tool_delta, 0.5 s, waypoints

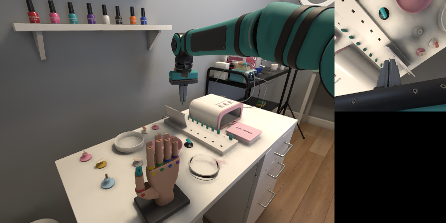R 65 271 713, 0 100 0, -98 0 -21, 1. Camera 435, 0 42 91, 100 1 0

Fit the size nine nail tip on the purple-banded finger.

R675538449500500570499
